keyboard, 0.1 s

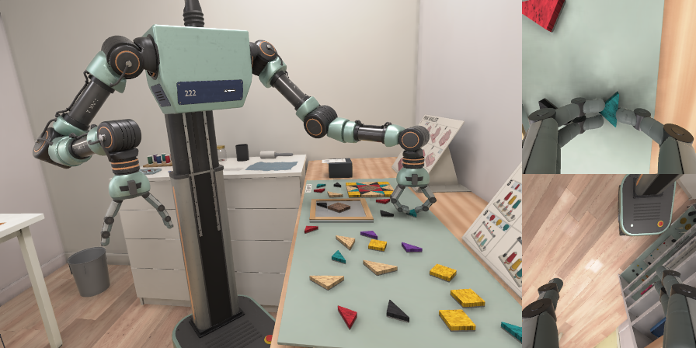R -327 279 673, 0 100 0, 83 0 56, 126, tips 0 -75 146, 12 74 147, -12 74 147. L 444 375 874, 0 100 0, 95 0 -31, 14, tips 0 17 130, 12 -13 131, -12 -14 131. Base. Camera 390, -2 24 97, 100 8 0

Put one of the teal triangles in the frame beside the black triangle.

L> r4 s1 q2 x14
